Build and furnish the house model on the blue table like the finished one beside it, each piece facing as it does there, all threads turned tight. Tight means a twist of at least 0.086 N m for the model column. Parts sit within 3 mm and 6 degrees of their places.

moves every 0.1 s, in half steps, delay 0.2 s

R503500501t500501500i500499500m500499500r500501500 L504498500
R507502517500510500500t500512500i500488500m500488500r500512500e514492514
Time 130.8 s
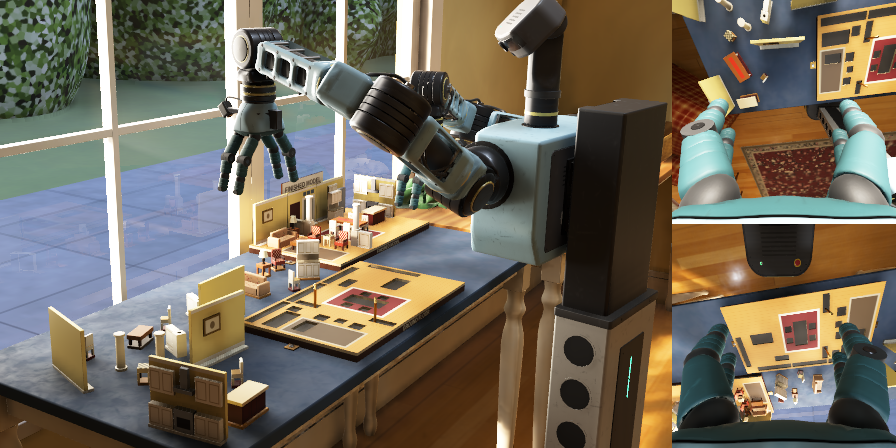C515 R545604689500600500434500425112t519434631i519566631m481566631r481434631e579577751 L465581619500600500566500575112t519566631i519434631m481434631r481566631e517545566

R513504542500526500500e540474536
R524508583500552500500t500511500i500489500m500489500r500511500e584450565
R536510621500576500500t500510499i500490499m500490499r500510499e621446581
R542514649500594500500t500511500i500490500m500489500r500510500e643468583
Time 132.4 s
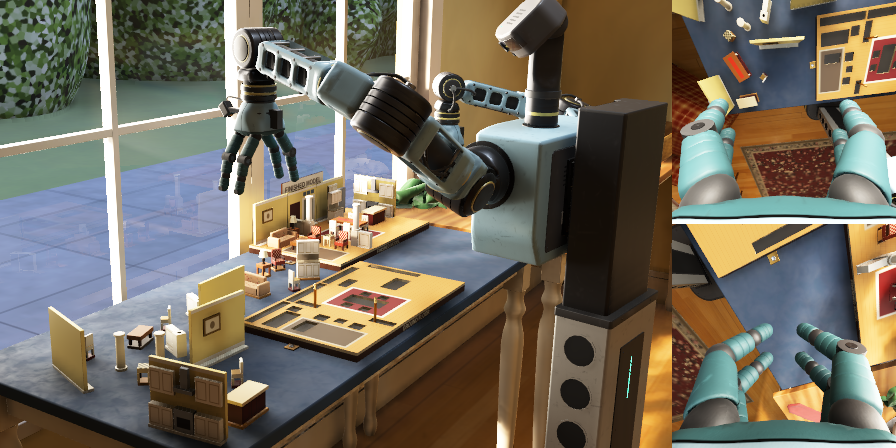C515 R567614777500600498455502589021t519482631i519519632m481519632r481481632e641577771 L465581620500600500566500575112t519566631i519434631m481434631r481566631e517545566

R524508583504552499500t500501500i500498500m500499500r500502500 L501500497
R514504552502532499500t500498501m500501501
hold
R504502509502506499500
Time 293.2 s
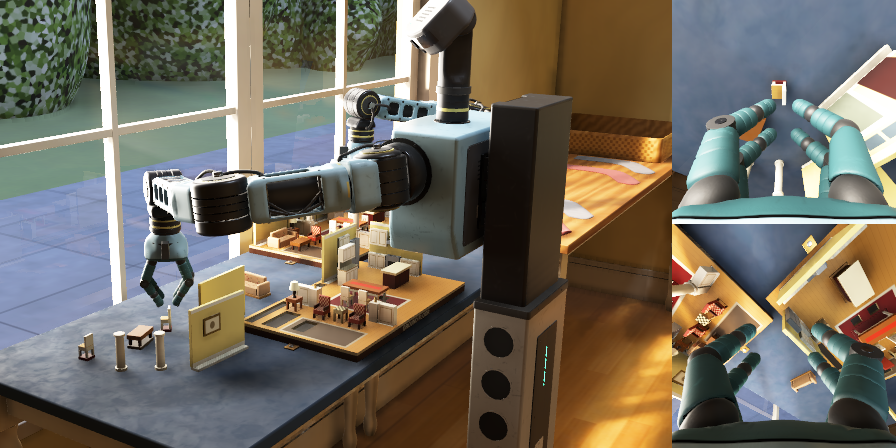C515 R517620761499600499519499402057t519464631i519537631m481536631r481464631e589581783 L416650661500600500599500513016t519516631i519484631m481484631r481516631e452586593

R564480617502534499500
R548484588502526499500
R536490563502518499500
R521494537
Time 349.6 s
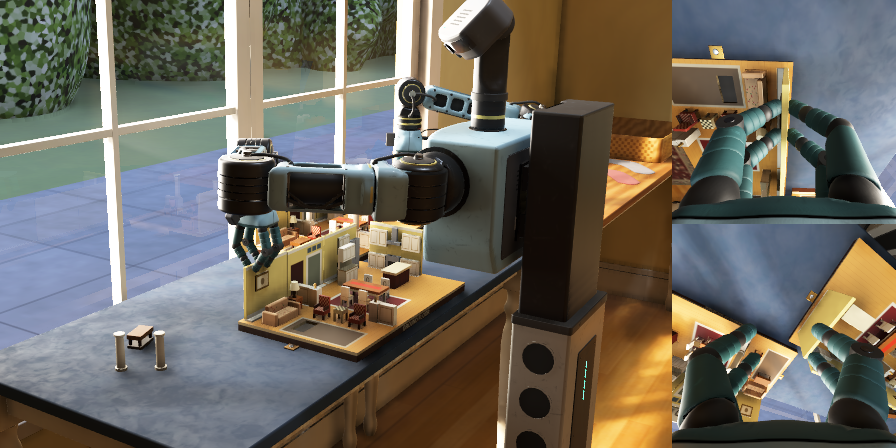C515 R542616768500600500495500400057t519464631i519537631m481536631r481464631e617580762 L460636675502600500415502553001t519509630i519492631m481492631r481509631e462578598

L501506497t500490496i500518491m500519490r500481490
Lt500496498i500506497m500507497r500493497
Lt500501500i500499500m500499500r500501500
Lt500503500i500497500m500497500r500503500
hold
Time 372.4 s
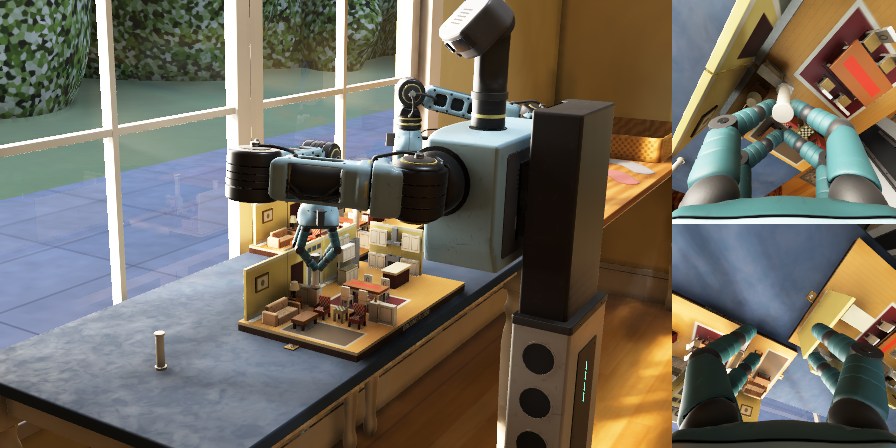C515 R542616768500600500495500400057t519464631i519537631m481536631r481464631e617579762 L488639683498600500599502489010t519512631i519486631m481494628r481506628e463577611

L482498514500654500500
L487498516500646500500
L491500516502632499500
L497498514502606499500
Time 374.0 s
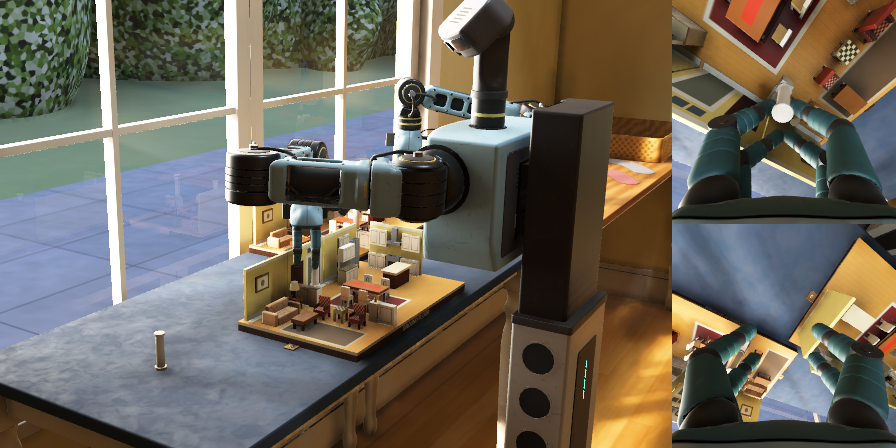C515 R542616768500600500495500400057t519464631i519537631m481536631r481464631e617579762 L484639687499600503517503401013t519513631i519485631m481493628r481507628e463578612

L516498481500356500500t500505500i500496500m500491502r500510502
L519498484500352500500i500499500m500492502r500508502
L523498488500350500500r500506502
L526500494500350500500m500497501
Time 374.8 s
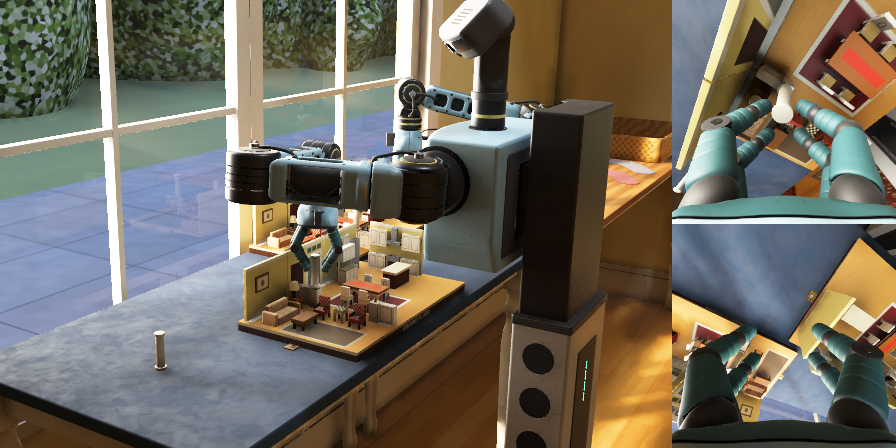C515 R542616768500600500495500400057t519464631i519537631m481536631r481464631e617578762 L490639684497600499598503522024t519520631i519480631m481481631r481519631e463577614

L515498516500352500500
L509500518500352500500
L506498519500352500500
L500498522501350502500
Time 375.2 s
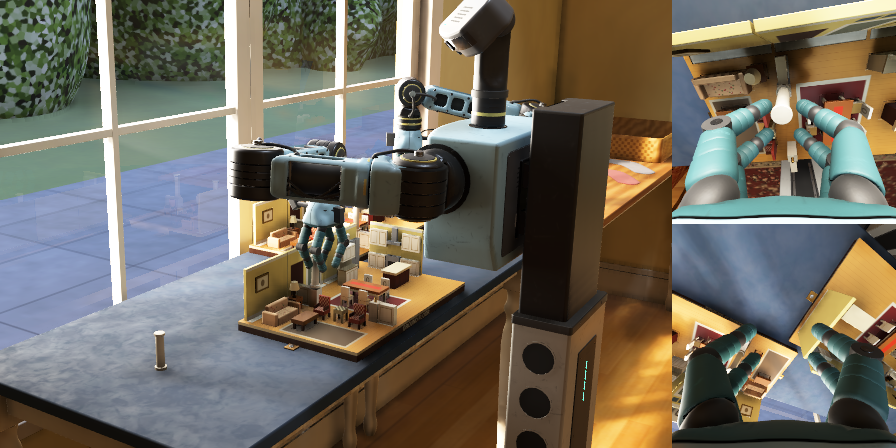C515 R543616768500600500495500400057t519464631i519537631m481536631r481464631e617579762 L493639686499600497548503588024t519520631i519480631m481480631r481519631e465577618

L496498521501350502500
L490498519500350500500
L487500516500350500500
L484500513500350500500
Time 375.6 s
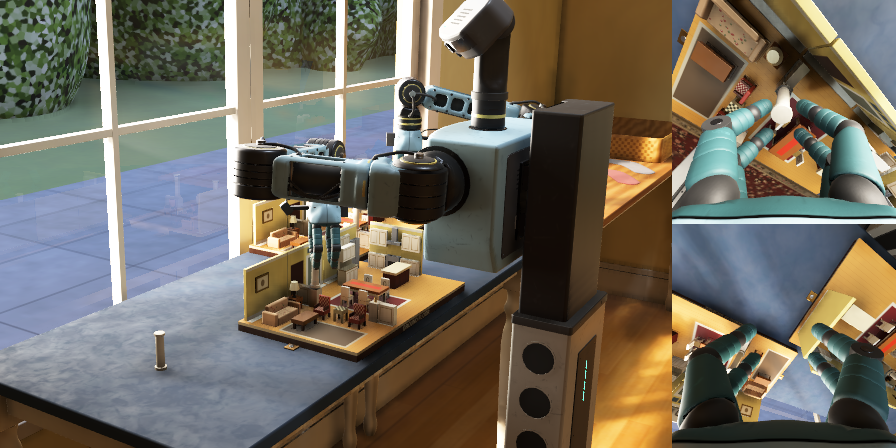C515 R543616768500600500495500400057t519464631i519537631m481536631r481464631e617579762 L493639690501600497465503594024t519520631i519480631m481480631r481519631e465578620

L480500510501350502500
L478498504501352502500e498494494
Re498500501 L476498499503352501500e497492486
L476498494502352499500t500495500i500505500m500505500r500495500e495490483
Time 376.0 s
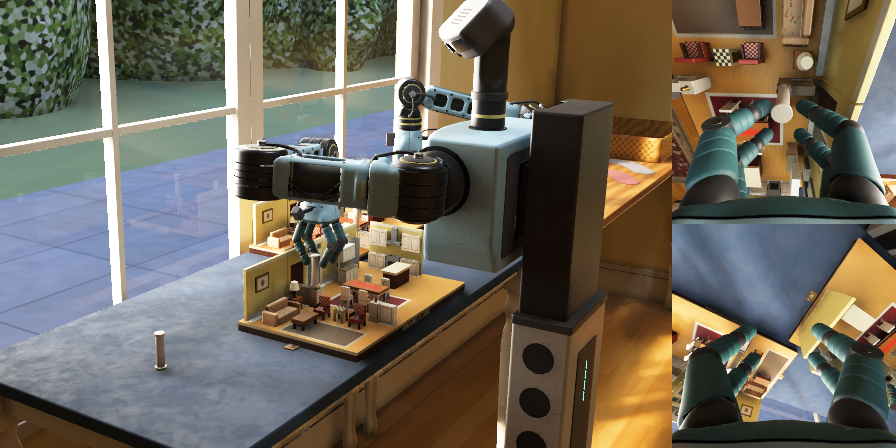C515 R542616768500600500495500400057t519464631i519537631m481536631r481464631e617579762 L490639693502600498406503535024t519520631i519480631m481480631r481519631e465578620

L478500489502360499500
L482498488500372500500t500495500i500505500r500495500
L488498487500398500500t500495500i500505500m500505500r500494500
L491498488500424500500t500495500i500505500m500505500
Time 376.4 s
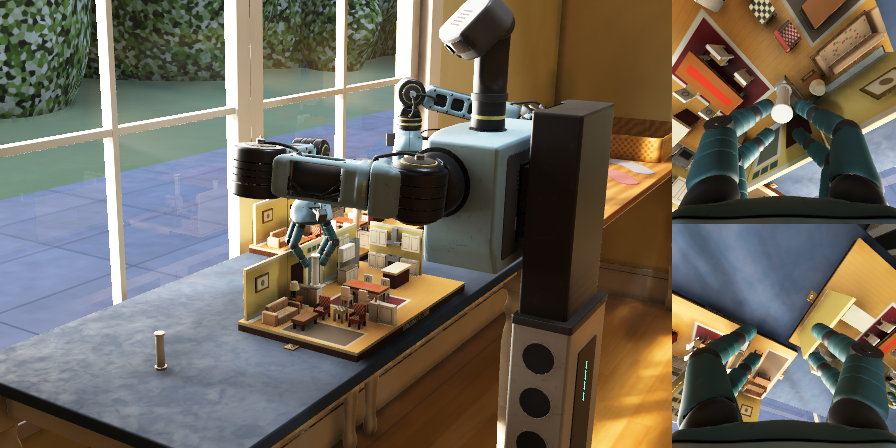C515 R542616768500600500495500400057t519464631i519537631m481536631r481464631e617580762 L486639692503600502411503455017t519516631i519483631m481483631r481516631e465577617

L496500491500456500500t500498499i500503499m500503499r500497499
Lt500495497i500509496m500507497r500492496
L501500497t500492496i500515493m500512494r500488494
L501498497500498500500t500491496i500516493m500512494r500488494
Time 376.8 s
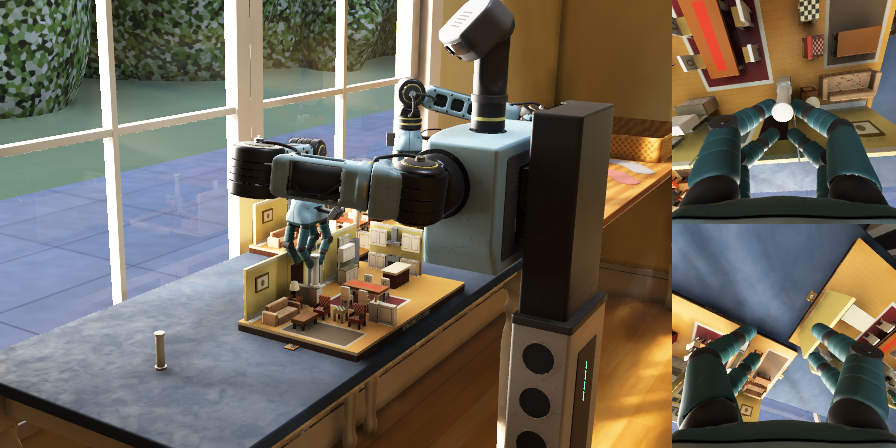C515 R543616768500600500495500400057t519464631i519537631m481536631r481464631e617580762 L484639691502600502437503422013t519513631i519485632m481488631r481511631e464576616

Lt500490497i500517493m500510496r500490496
Lt500490496i500516493
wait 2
L502498499500518500500
L505498502500538500500
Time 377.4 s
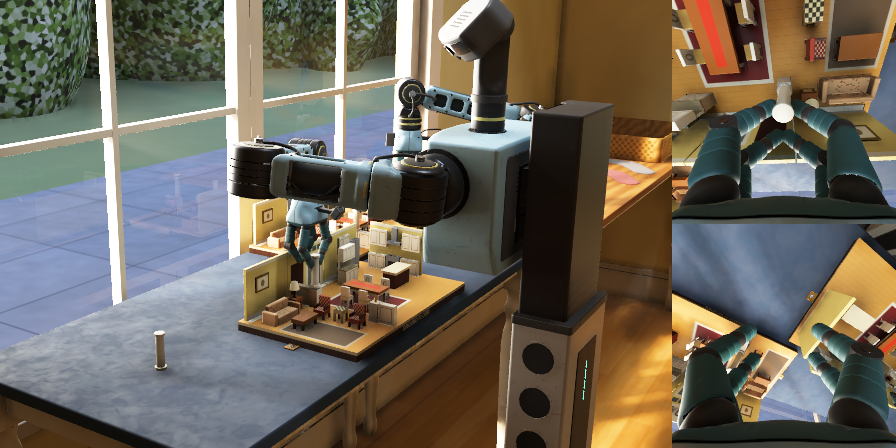C515 R542616768500600500495500400057t519464631i519537631m481536631r481464631e617580762 L484639691502600502438503421010t518512630i519486631m481493628r481505628e464576616

L509498505500568500500
L514498507500594500500
L518498508500618500500
L521498504500634500500
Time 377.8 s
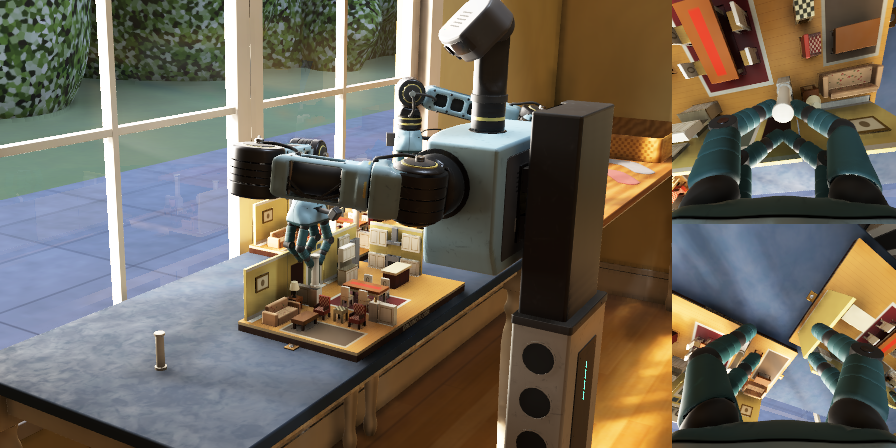C515 R542616768500600500495500400057t519464631i519537631m481536631r481464631e617580762 L485639692502600502421503439010t519512630i519486631m481493628r481505628e465577617

L524498501500644500500
L524498495500648500500
L524498490500650500500
L522498485500650500500
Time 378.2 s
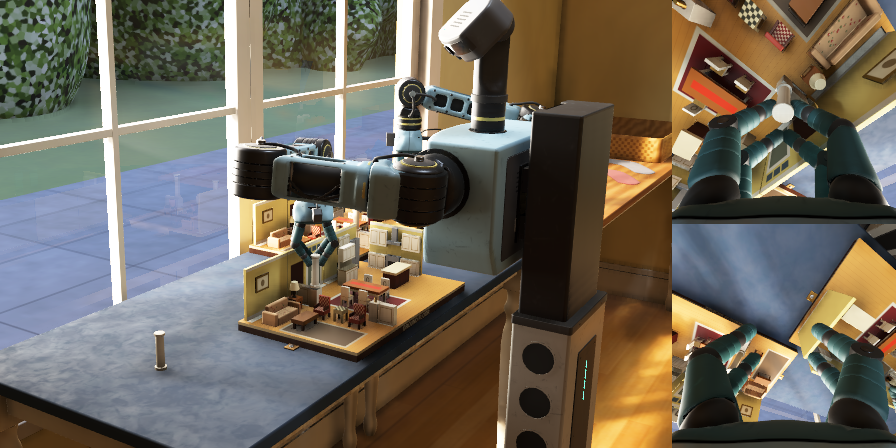C515 R543616768500600500495500400057t519464631i519537631m481536631r481464631e617580762 L489639693502600500400502509010t519512630i519486631m481493628r481505628e465578620

L519498482500650500500
L514498477500650500500
L511498474500650500500
L507498474500650500500e497492488
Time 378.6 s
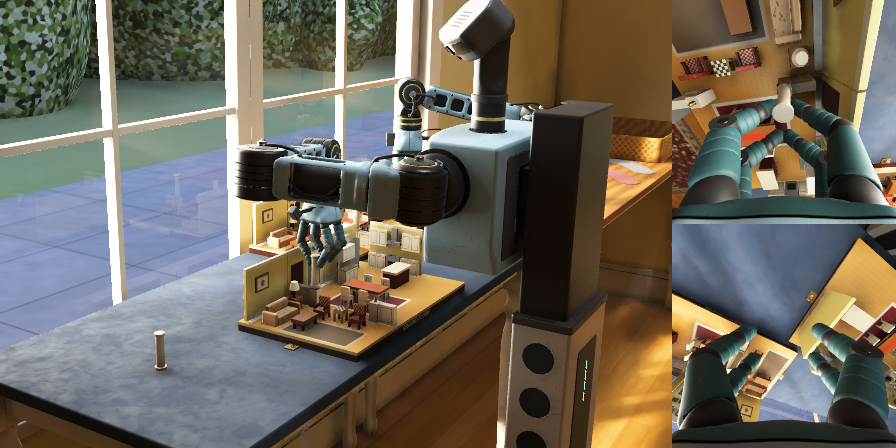C515 R543616768500600500495500400057t519464631i519537631m481536631r481464631e617580762 L492639691501600498442502581010t519512630i519486631m481493628r481505628e465579620

Re498500501 L500498472500648500500
L494498474498648501500
L490498474498650501500
L485498478500650500500
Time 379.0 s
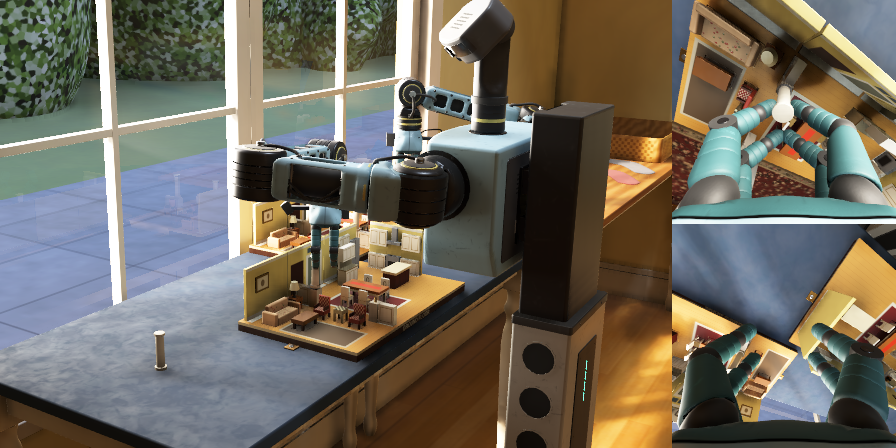C515 R543616768500600500495500400057t519464631i519537631m481536631r481464631e616580762 L493639687499600498523502597010t519512630i519486631m481493628r481505628e465577617

L482498481500650500500
L479498485500648500500
L477498490500648500500
L474498495500650500500
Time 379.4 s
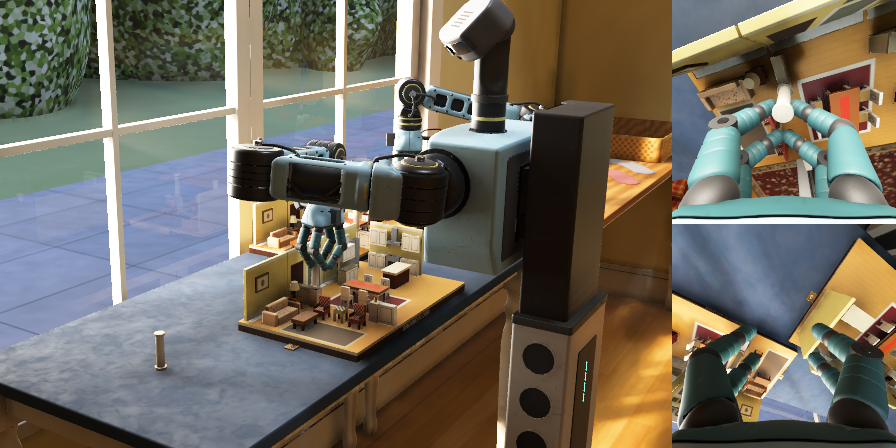C515 R542616768500600500495500400057t519464631i519537631m481536631r481464631e617580762 L491639684498600499589503546010t519512630i519486631m481493628r481505628e463577613

L475498501500650500500
L476498505500650500500
L478498511500650500500
L483498516502648499500
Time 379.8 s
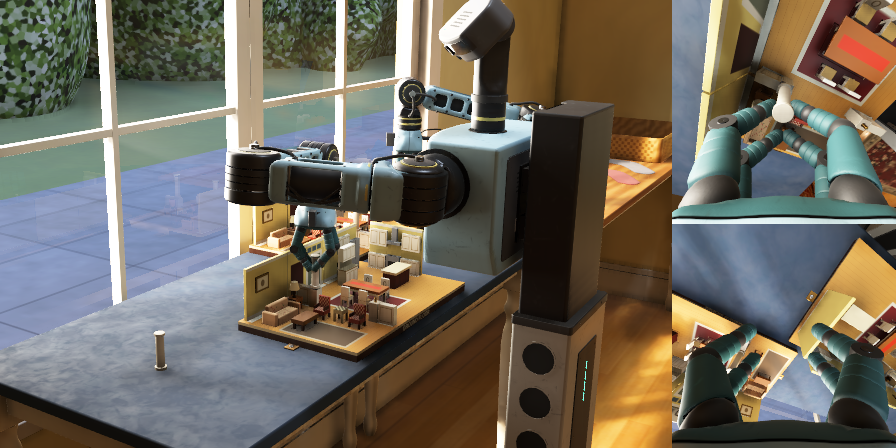C515 R543616768500600500495500400057t519464631i519537631m481536631r481464631e617580762 L487639683498600501593503463010t519512630i519486631m481493628r481505628e463578611

L488498518502640499500
L491498516502626499500
L495498515500602500500
L500498511501576502500
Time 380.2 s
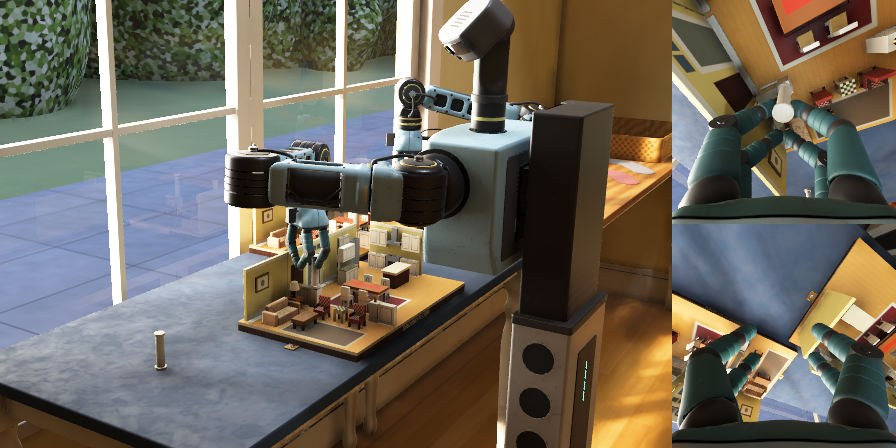C515 R542616768500600500495500400057t519464631i519537631m481536631r481464631e617580762 L484639686499600503536503407010t519512630i519487631m481493628r481505628e463579612

L500498506501546502500
hold
hold
L501498497
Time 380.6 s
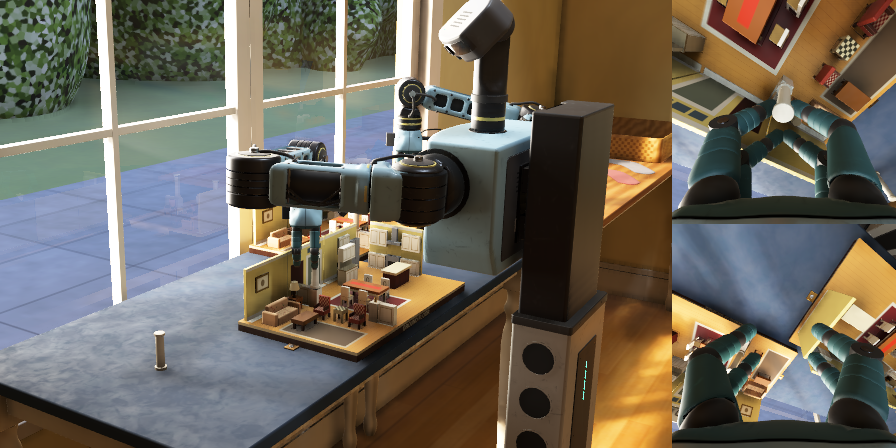C515 R542616768500600500495500400057t519464631i519537631m481536631r481464631e617580762 L484639688500600503494503400010t519512630i519487631m481493628r481505628e463580613

hold
hold
L500498494500482500500t500495498i500508497m500504498r500496498
L501498491500462500500t500501500i500501500m500501500r500501500
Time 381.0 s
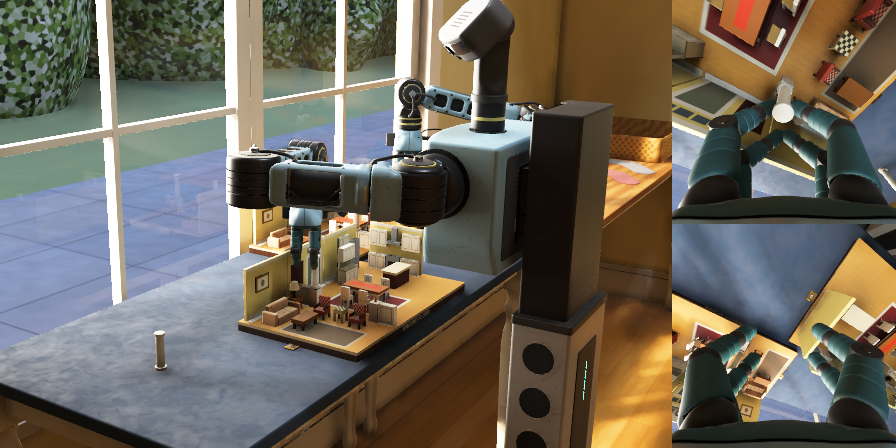C515 R542616768500600500495500400057t519464631i519537631m481536631r481464631e617580762 L484639688500600503493503400010t519512630i519487631m481493628r481505628e463580613

L503498486500432500500t500502500i500498500m500498500r500502500e498490490
L506498483502406499500t500504500i500496500m500496500r500504500
L509500479502382499500t500506500i500494500m500492501r500509501
L513498478500366500500t500506500i500494500m500491502r500510502
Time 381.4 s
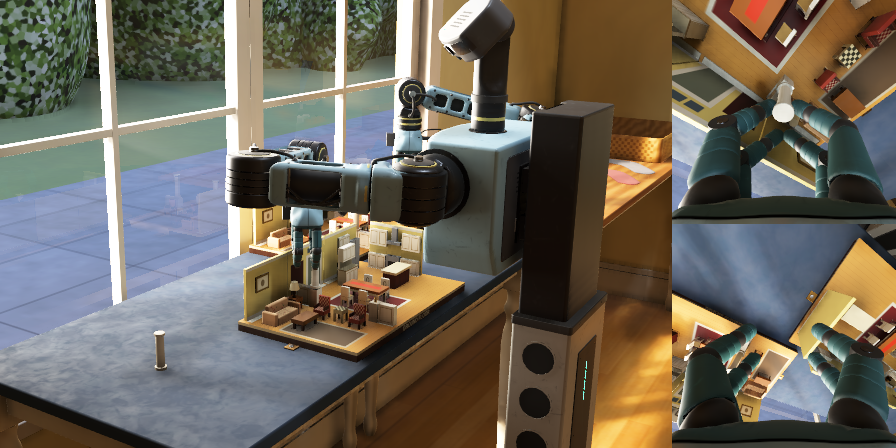C515 R543616768500600500495500400057t519464631i519537631m481536631r481464631e617580762 L484639687499600503525503403015t519515631i519484631m481492629r481507629e463579612

L518500480500356500500t500503500i500497500m500491502r500510502
L521500483500352500500
L523500488502350499500m500496501r500504501
L526500494502350499500
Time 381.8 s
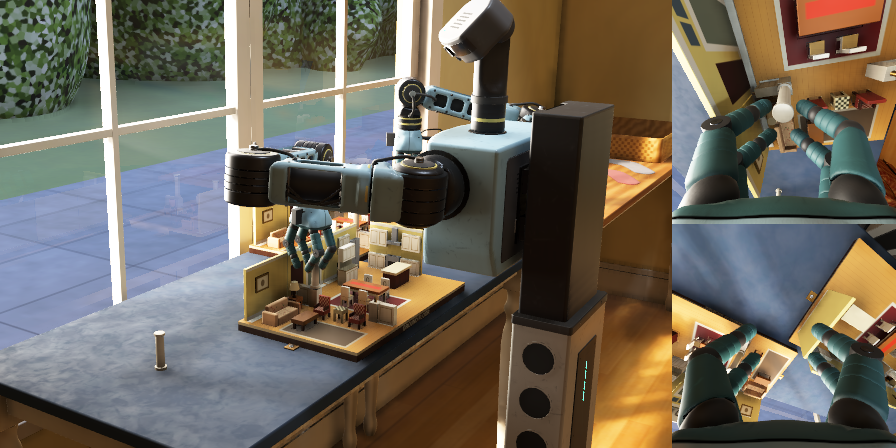C515 R543616768500600500495500400057t519464631i519537631m481536631r481464631e617580762 L486639684497600501586503449025t519520631i519480631m481482631r481517631e463578611

L525498499500350500500
L523498504500350500500m500499500r500501500e506496526
L521498509500350500500e506494526
L519500514500350500500e507496527
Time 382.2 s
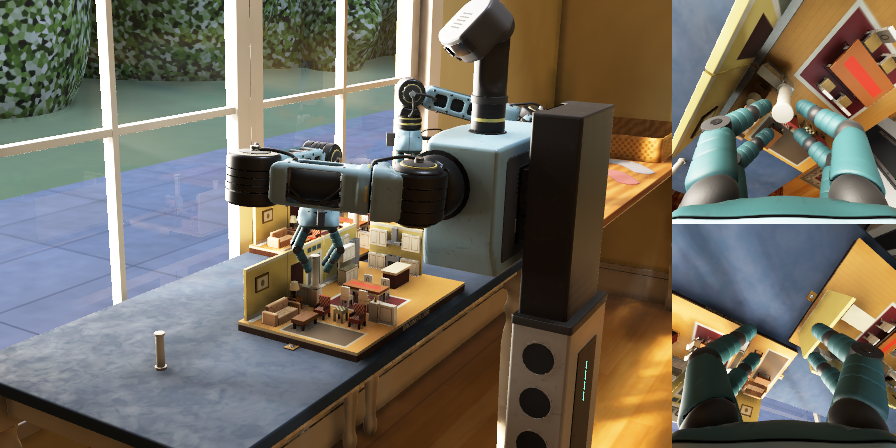C515 R542616768500600500495500400057t519464631i519537631m481536631r481464631e617580762 L490639684497600499595503532024t519520631i519480631m481481631r481519631e463579613

Re496504501 L517500517502350499500e508500525
L512500519500350500500e508498525
L506500521501350502500e507502523
L500498522501350502500e506502521
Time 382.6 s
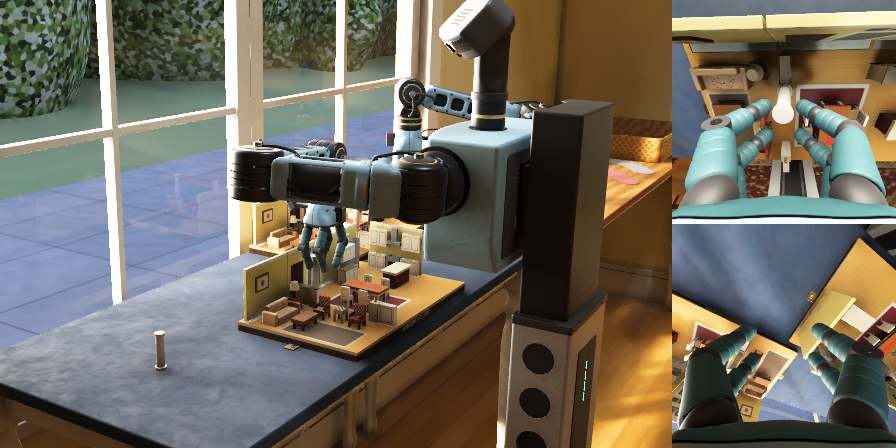C515 R543616768500600500495500400057t519464631i519537631m481536631r481464631e617580762 L493639687499600497538503592024t519520631i519480631m481480631r481520631e464578617

Re497500499 L497498520500350500500e505502517
L490498519502350499500
L487500516502352499500
L482498514501352502500
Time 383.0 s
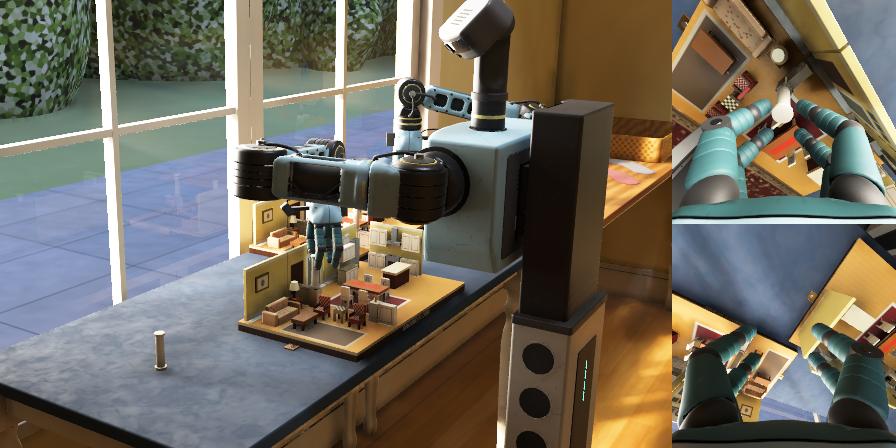C515 R543616768500600500495500400057t519464631i519537631m481536631r481464631e617580762 L493639690501600497455503589024t519520631i519480631m481480631r481520631e465578620

L480498510500350500500
L478498504500350500500
L477500501500350500500
L476500494500352500500t500496500i500505500m500505500r500495500
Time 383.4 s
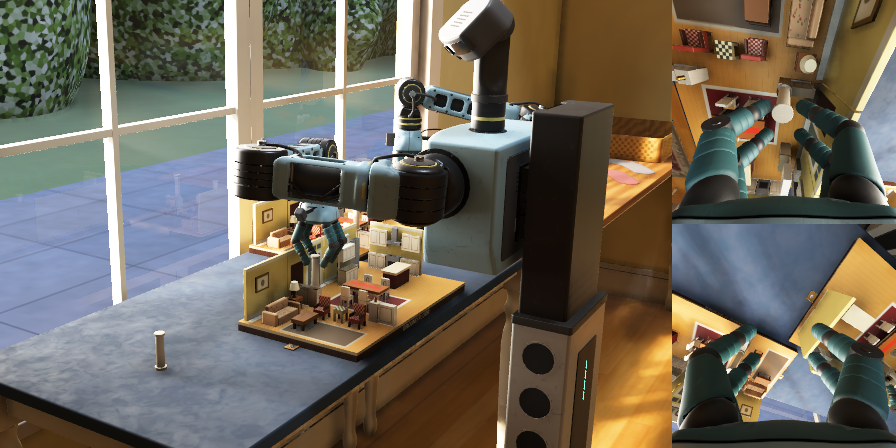C515 R542616768500600500495500400057t519464631i519537631m481536631r481464631e617580762 L489639693503600499403503524024t519520631i519480631m481480631r481520631e465578620

L478500489500360500500
L482498488500374500500i500505500e495490483
L487498488500398500500t500496500i500505500m500505500r500495500
L491498488501424502500t500496500i500505500m500505500r500495500
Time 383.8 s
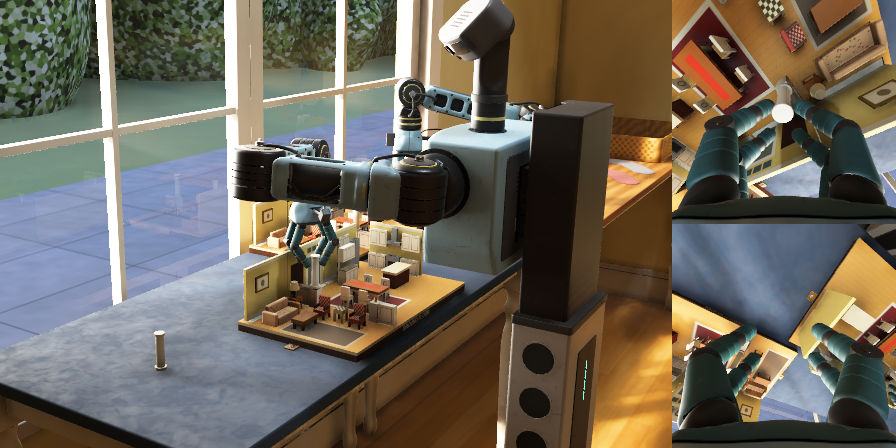C515 R542616768500600500495500400057t519464631i519537631m481536631r481464631e617580762 L486639692503600501415503447017t519516631i519484631m481484631r481516631e464578617

L494500491500454500500i500501500r500496500
Lt500499500i500504499m500502499r500498499
Lt500496498i500510496m500507497r500493497
Lt500492497i500517493m500512494r500487494
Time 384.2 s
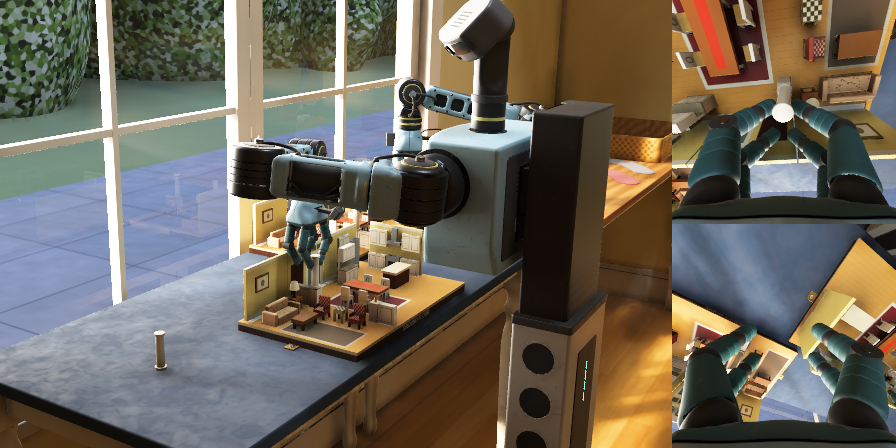C515 R543616768500600500495500400057t519464631i519537631m481536631r481464631e617580762 L484639691502600502438503421013t519514631i519485632m481489631r481511631e464577616

Lt500491496i500517492m500513494r500487494
Lt500491496i500518492m500511495r500489495
L501498497501510502500r500491496
L504498500500526500500
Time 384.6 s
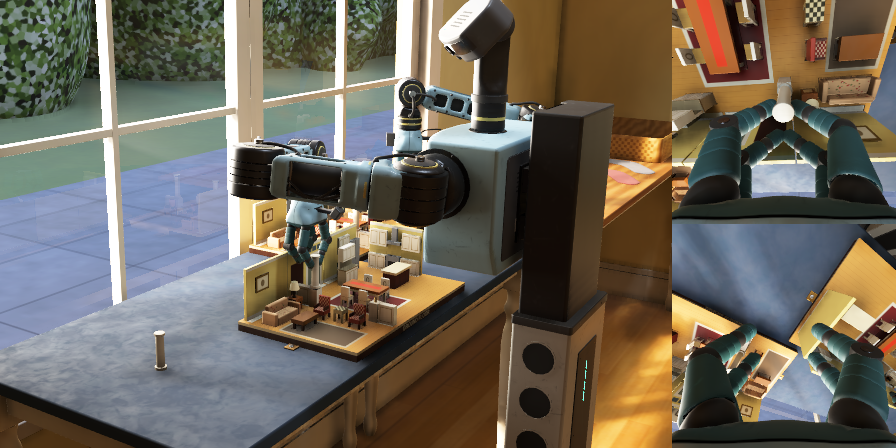C515 R543616768500600500495500400057t519464631i519537631m481536631r481464631e617580762 L484639691502600502439503421010t519513630i519487631m481494628r481506628e464577616

L508498503500552500500m500509496
L511498506500580500500
L516498507500608500500
L519498505500628500500
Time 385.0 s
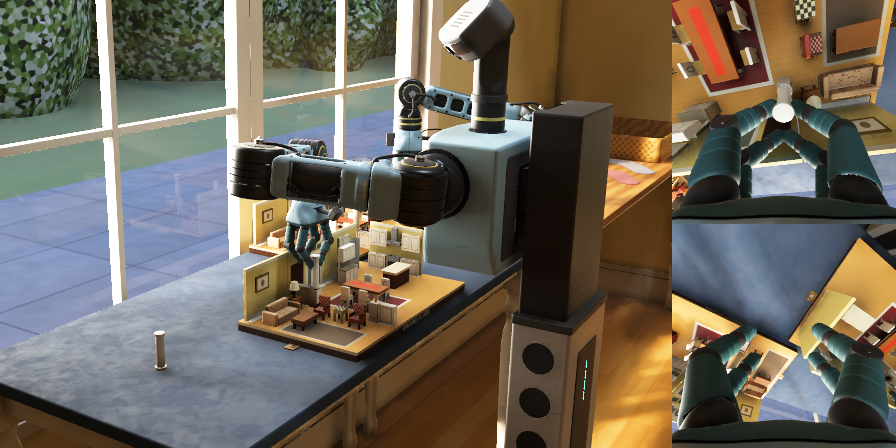C515 R542616768500600500495500400057t519464631i519537631m481536631r481464631e617580762 L485639692502600501422503438010t519513630i519487631m481494628r481506628e464577617

L522498502500640500500
L525498497500646500500
L525498492500650500500
L523498488500650500500
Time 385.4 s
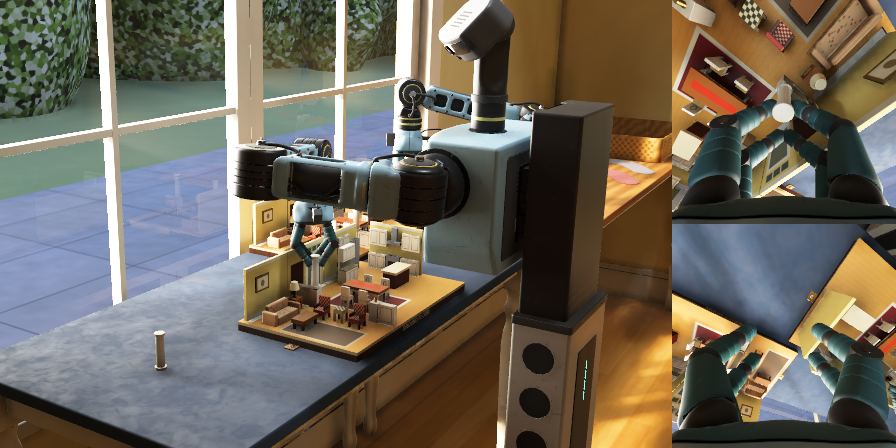C515 R543616768500600500495500400057t519464631i519537631m481536631r481464631e617580762 L489639693503600500400503509010t519512630i519487631m481494628r481506628e465578620

L519498484500650500500
L517498478500650500500
L512498476500650500500
L507498474500650500500e497492488
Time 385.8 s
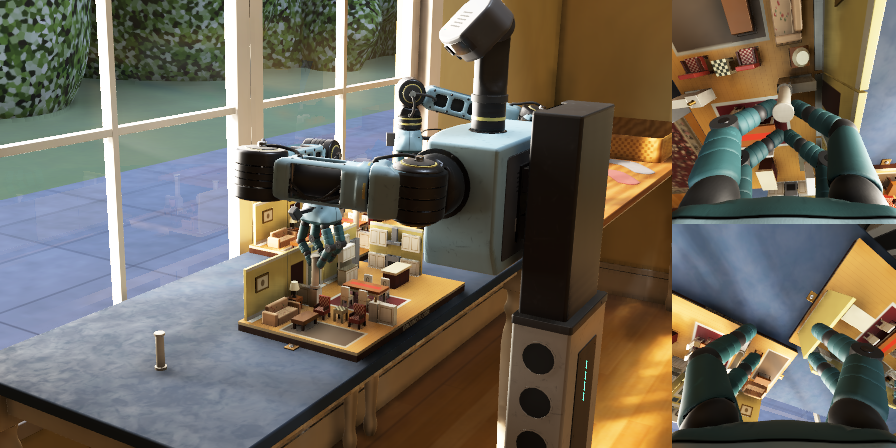C515 R543616768500600500495500400057t519464631i519537631m481536631r481464631e617580762 L493640691501600498442503581010t519513630i519487631m481494628r481506628e465579620

Re498500501 L502498473500650500500
L496498474500650500500e494494481
L492498475500648500500
L487498477500648500500
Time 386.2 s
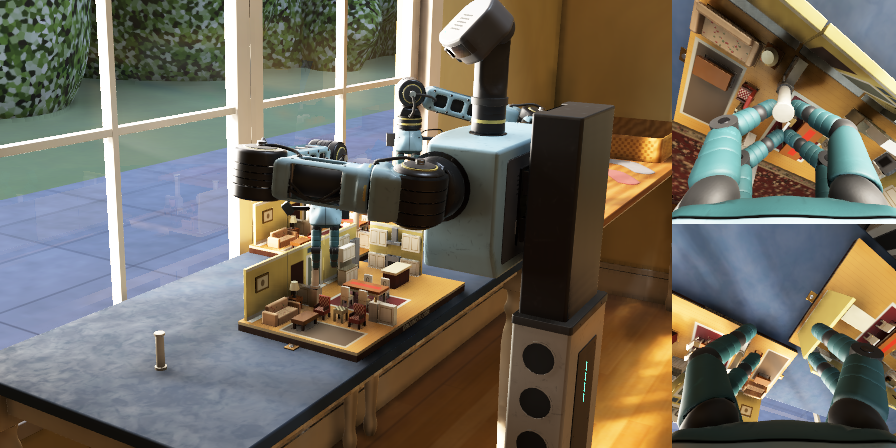C515 R542616768500600500495500400057t519464631i519537631m481536631r481464631e616580762 L493640687499600497523503597010t519513630i519487631m481494628r481506628e465577618

L483498479500650500500
L479498485500650500500
L476498488500650500500
L475498493500650500500
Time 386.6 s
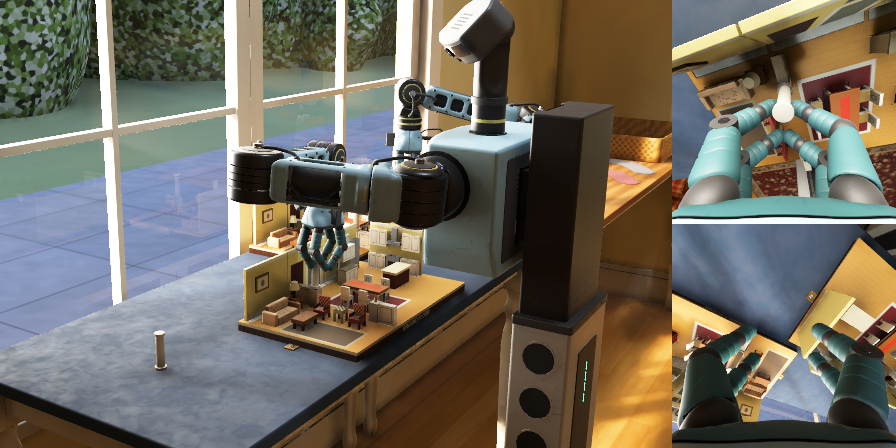C515 R542616768500600500495500400057t519464631i519537631m481536631r481464631e616581762 L491640684498600499588503547010t519513630i519487631m481494628r481506628e464578614

L476498499500650500500e497498486
L476498505500650500500e497494488
L478498509502650499500
L482498514502650499500
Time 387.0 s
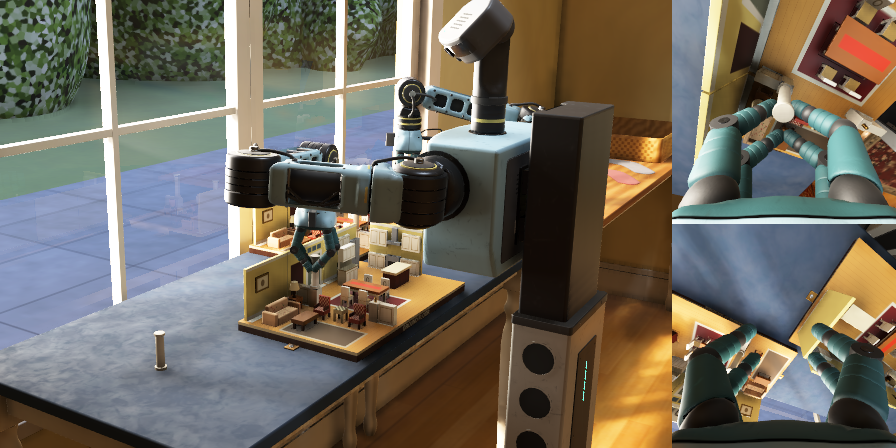C515 R542616768500600500495500400057t519464631i519537631m481536631r481464631e617580762 L487640683498600501593503464010t519513630i519487631m481494628r481506628e463578611

L485498517502644499500
L490498517500636500500
L495498515501616502500
L498498512501590502500
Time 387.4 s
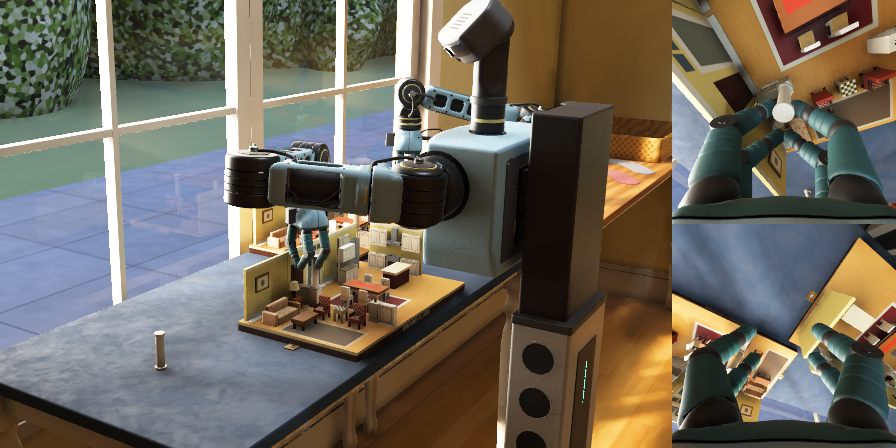C515 R542616768500600500495500400057t519464631i519537631m481536631r481464631e617581762 L484640686500600503536503407010t519513630i519487631m481494628r481506628e463579611

L500498506500560500500
L501498502500532500500
hold
hold
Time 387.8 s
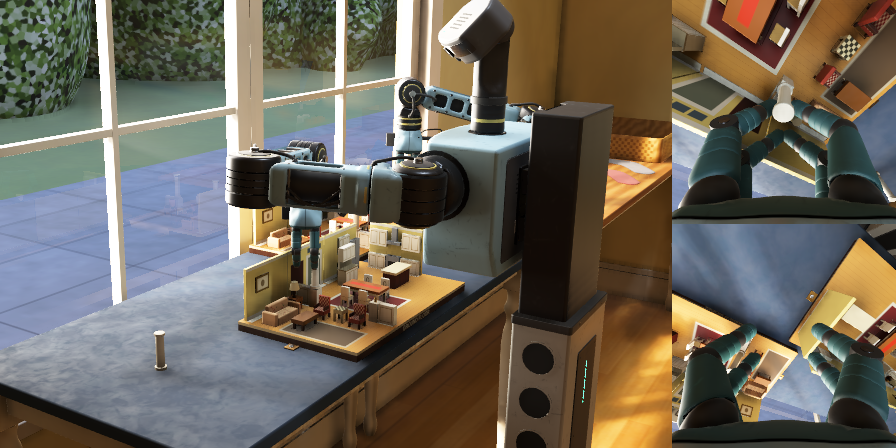C515 R542616768500600500495500400057t519464631i519537631m481536631r481464631e617581762 L483640688500600503495503400010t519513630i519487631m481494628r481506628e463580613

hold
hold
L502498495500484500500t500495499i500509497m500505498r500495498
L503498490500464500500t500501500i500501500m500499500r500499500
L503498486502432499500t500502500i500498500m500498500r500502500
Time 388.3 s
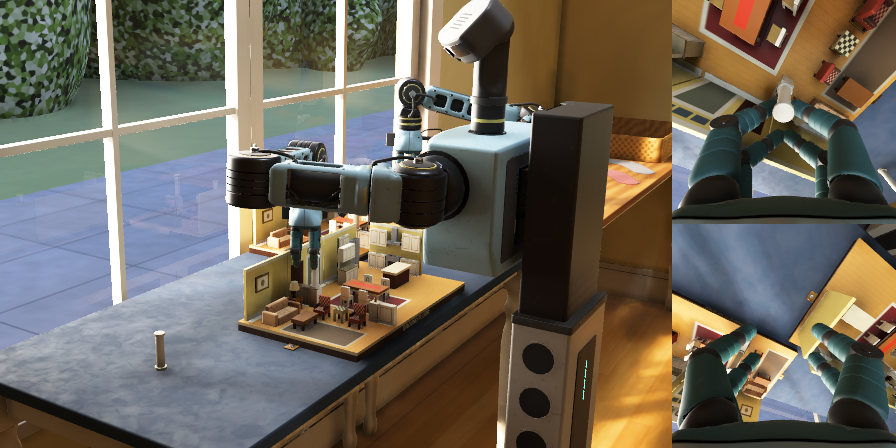C515 R542616768500600500495500400057t519464631i519537631m481536631r481464631e617581762 L483640688500600503494503400010t519513630i519487631m481494628r481506628e463580613

L505498481502406499500t500504500i500496500m500496500r500504500e498492490
L509500479502380499500t500506500i500494499m500492500r500509500
L513500478500364500500t500506500m500491501r500510501
L518500480500356500500t500503501m500491502r500509502
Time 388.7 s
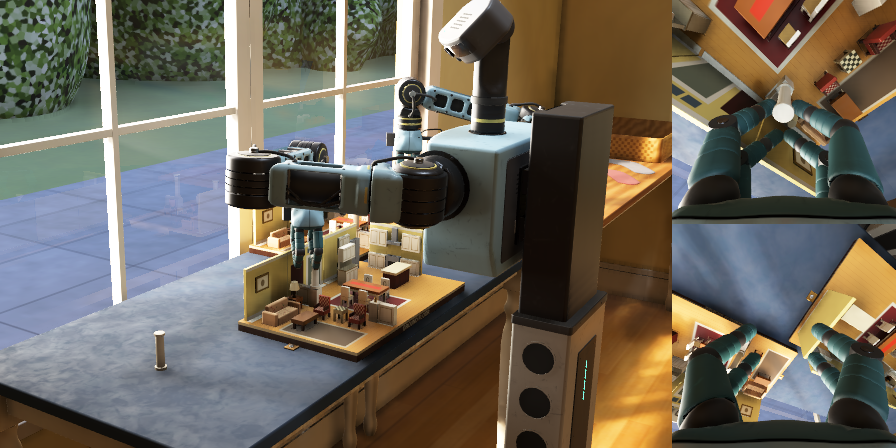C515 R542616768500600500495500400057t519464631i519537631m481536631r481464631e617580762 L484639686499600503533503405016t519516630i519484631m481491629r481508629e463579611

L519498484500352500500m500494502r500506502
L523498488500350500500m500496501r500504501
L526498494500350500500
L525500499500350500500e506494519
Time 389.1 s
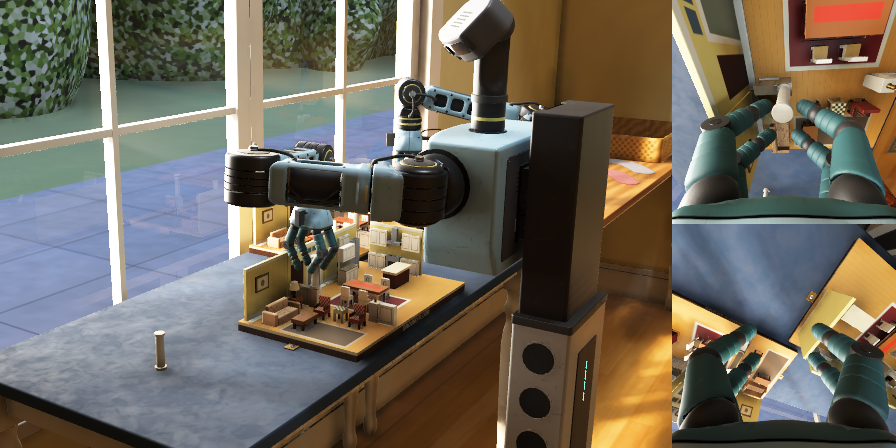C515 R543616768500600500495500400057t519464631i519537631m481536631r481464631e617580762 L487640684497600501591503459025t519520631i519480631m481482630r481518631e463579611

Re498500501 L524500506500350500500e504496522
L521500509500350500500e506498526
Re498492501 L519498514500350500500e506500526
L517500515500352500500
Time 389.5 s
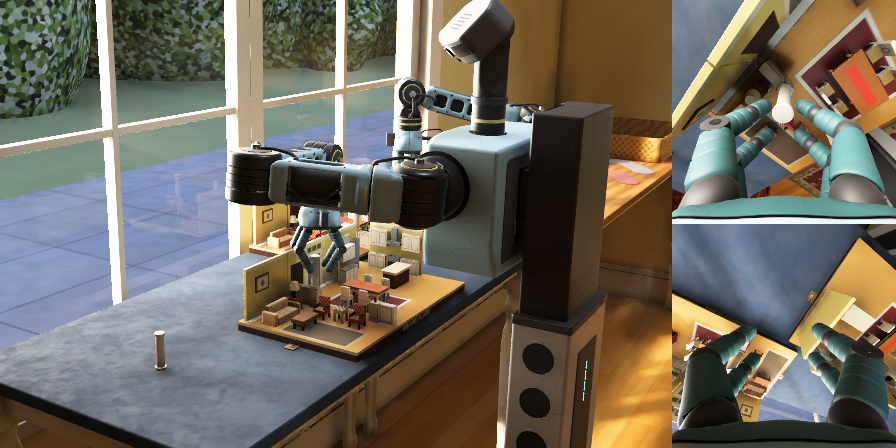C515 R543616768500600500495500400057t519464631i519537631m481536631r481464631e617580762 L491640684497600499591503542025t519520631i519480631m481481631r481519631e464578614

L512500519501352502500
L506498521501352502500
L501498523501350502500
L497498520502350499500
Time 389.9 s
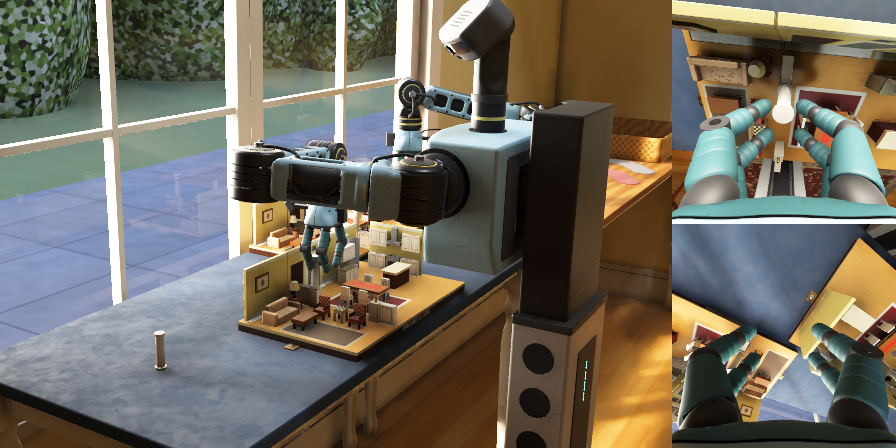C515 R543616768500600500495500400057t519464631i519537631m481536631r481464631e617580762 L493640687499600497528503596025t519520631i519480631m481481631r481520631e465578618

L490498519502350499500
L487500516502350499500
L482500514500350500500e502494506
L480500510500350500500
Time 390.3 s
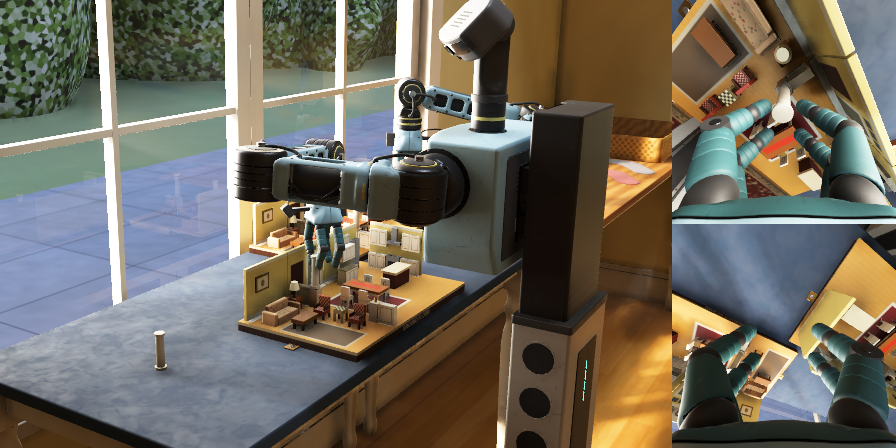C515 R543616768500600500495500400057t519464631i519537631m481536631r481464631e617580762 L492639691502600498446503584025t519520631i519480631m481481631r481520631e465579620

L478498504500352500500
L477498501501352502500
L476498494500352500500t500494500i500505501m500504501r500496501
L478500489500360500500i500509501
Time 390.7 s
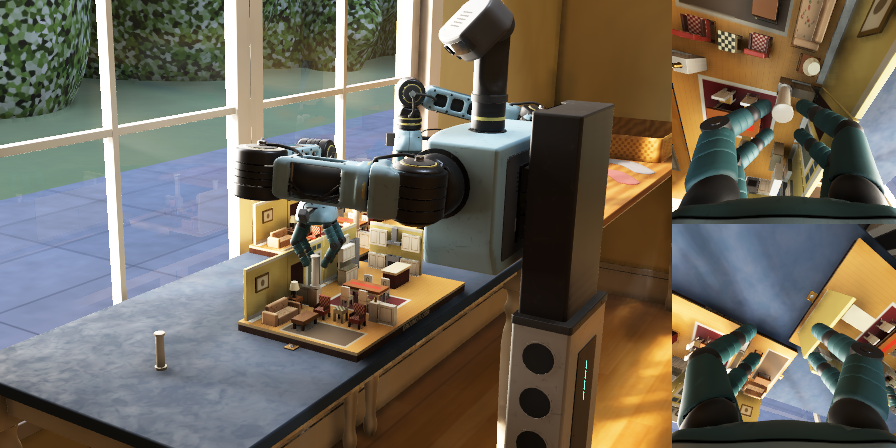C515 R543616768500600500495500400057t519464631i519537631m481536631r481464631e617580762 L489640693503600500401503514025t519520631i519480631m481481631r481520631e465578620

L481500486500372500500i500504500r500496500
L487500488500398500500t500495500i500506500m500505500r500495500
L491498488500424500500t500498499i500503499m500503499r500497499
L495498493500456500500t500495498i500510497m500508497r500492497
